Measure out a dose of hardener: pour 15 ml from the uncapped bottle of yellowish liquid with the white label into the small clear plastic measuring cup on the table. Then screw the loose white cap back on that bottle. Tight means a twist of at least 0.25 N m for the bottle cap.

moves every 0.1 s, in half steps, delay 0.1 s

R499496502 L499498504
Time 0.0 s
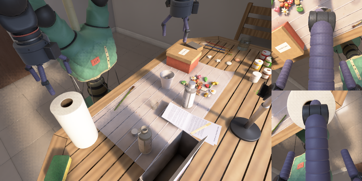C545 R429583348500600500433500426102e377489411 L540584417500600500433500426102e495504490

L499498502
L500502496498502499500
L497508486494508500500
L494518472490512498500
L489528457486518497500
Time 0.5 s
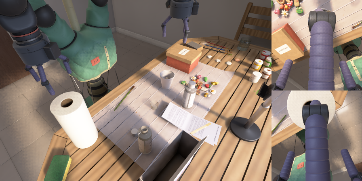C545 R429583348500600500433500426102e377489411 L540585416500600498431499427102e495504490

L485538443484524496500
L480546428481530495500
L477552416475534493500
R500496504 L472558406471536491500
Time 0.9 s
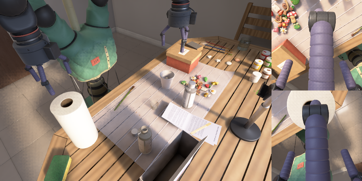C545 R429583348500600500433500426102e377489411 L538592405502599489422494438102e495507486

L466564399468540488500
L460566392465542485500
L455568388462544481500
L450568384461546479500
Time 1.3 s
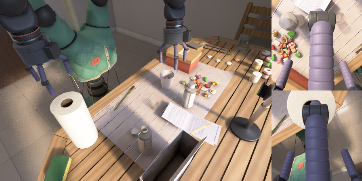C545 R429583348500600500433500426102e377489411 L533603388504596472409491459102e495512480

L446568385460546476500
L442566388459544472500
L439564395458542469500
L437560403458540465500
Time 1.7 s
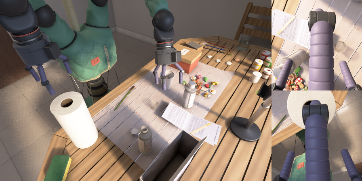C545 R429583348500600500433500426102e377489411 L524615368506587451401499485102e493520472

L440556411459536461500
L440554421461532457500
L440550432463528456500
L442544444464526454500
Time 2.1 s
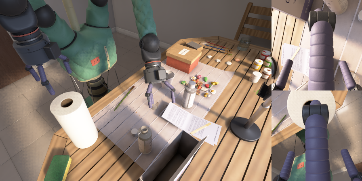C545 R429583348500600500433500426102e377489411 L514626353511572431402520504102e490528465

L446538458467520451500
L450534468472516451500
L455532478474512451500
L459530489477510453500
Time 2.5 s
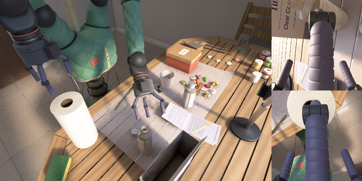C545 R429583348500600500433500426102e377489411 L505633345519554418412547510102e485538459

L463526496480506456500
L466520504484504458500e478544474
L471516508485502460500
L476516512488500465500
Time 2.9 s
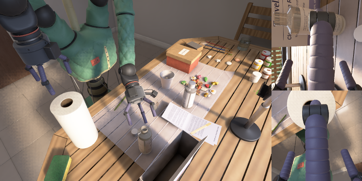C545 R429583348500600500433500426102e377489411 L499638344528539412427568507102e481546455

L480512514490500470500
L482508513493498474500
L485504511495498479500
L489502511496498483500
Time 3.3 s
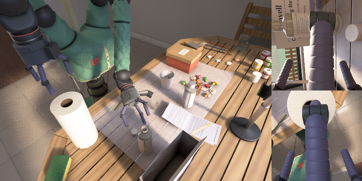C545 R429583348500600500433500426102e377489411 L496640346534529411441580504102e478551453

L495500509
hold
hold
hold
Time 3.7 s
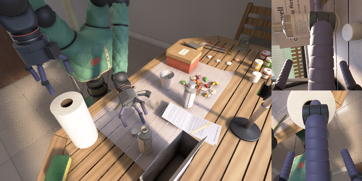C545 R429583348500600500433500426102e377489411 L495641347536526411445584502102e476553452

hold
hold
L500494504
L500492504
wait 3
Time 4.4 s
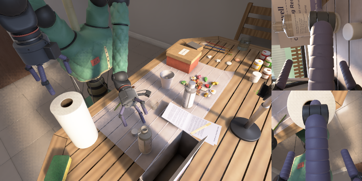C545 R429583348500600500433500426102e377489411 L495640347536526411445583502102e477553452

L505496491
L510498478
L521498457
L527502440
L534500423
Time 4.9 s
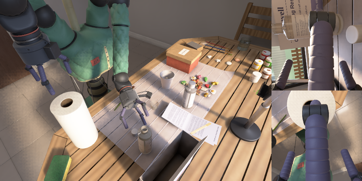C545 R429583348500600500433500426102e377489411 L496641344536526411445584502102e476555451

L535502419
L530502428
L525500441
L516500459
